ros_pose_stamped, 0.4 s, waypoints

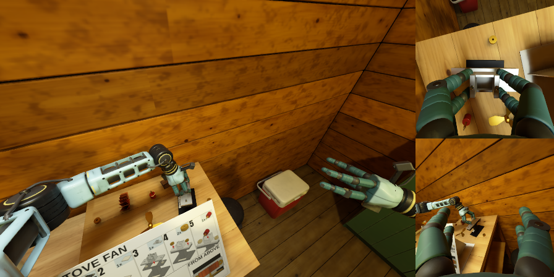R 438 -328 370, 60 80 -7, 73 -58 -37, 112, tips 19 -66 131, 19 66 131, -19 66 131, -19 -66 131. L 516 136 131, 8 -27 -96, -96 -27 -1, 38, tips 19 27 130, 19 -27 131, -19 -27 131, -19 27 131. Base. Camera 140 5 713, 78 5 -62, 7 -100 0
right_pose: {position: {x: 0.4381, y: -0.3279, z: 0.3697}, orientation: {x: -0.704, y: -0.200, z: -0.541, w: 0.415}}
right_gripper: {position: 0.1117}
right_thumb: {thumb_x: 0.0186, thumb_y: -0.0658, thumb_z: 0.1312}
right_index: {index_x: 0.0186, index_y: 0.0657, index_z: 0.1312}
right_middle: {middle_x: -0.0186, middle_y: 0.0657, middle_z: 0.1312}
right_ring: {ring_x: -0.0186, ring_y: -0.0657, ring_z: 0.1312}
left_pose: {position: {x: 0.5160, y: 0.1363, z: 0.1311}, orientation: {x: 0.790, y: -0.596, z: 0.116, w: 0.084}}
left_gripper: {position: 0.0377}
left_thumb: {thumb_x: 0.0188, thumb_y: 0.0265, thumb_z: 0.1300}
left_index: {index_x: 0.0186, index_y: -0.0274, index_z: 0.1307}
left_middle: {middle_x: -0.0186, middle_y: -0.0275, middle_z: 0.1307}
left_ring: {ring_x: -0.0186, ring_y: 0.0267, ring_z: 0.1305}
base: {forward: 0.0000, left: 0.0000, turn_left: 0.000}

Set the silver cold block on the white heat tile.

right_pose: {position: {x: 0.4378, y: -0.3280, z: 0.3698}, orientation: {x: -0.703, y: -0.200, z: -0.541, w: 0.415}}
left_pose: {position: {x: 0.5152, y: 0.1367, z: 0.1295}, orientation: {x: 0.790, y: -0.596, z: 0.117, w: 0.083}}
left_gripper: {position: 0.0393}
left_thumb: {thumb_x: 0.0188, thumb_y: 0.0287, thumb_z: 0.1300}
left_index: {index_x: 0.0186, index_y: -0.0295, index_z: 0.1307}
left_middle: {middle_x: -0.0186, middle_y: -0.0297, middle_z: 0.1307}
left_ring: {ring_x: -0.0186, ring_y: 0.0288, ring_z: 0.1305}
base: {forward: 0.0001, left: 0.0001, turn_left: 0.000}
